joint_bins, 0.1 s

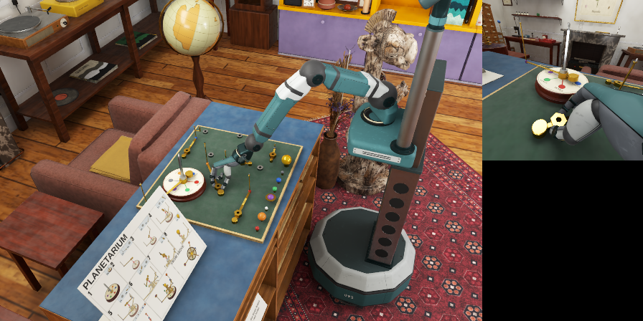R joints -37 57 89 -15 49, 601 450 30, 0 56 -83, 100 0 0, 12, tips 15 27 124, 15 65 125, 6 43 70. Torso joints 667. Base. Camera -15 1523 1241, 32 -68 -66, -92 -39 -4

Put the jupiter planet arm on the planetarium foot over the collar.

128 128 128 128 128 0 128 128 128 128 128 128 128 128 127 128 128 128 128
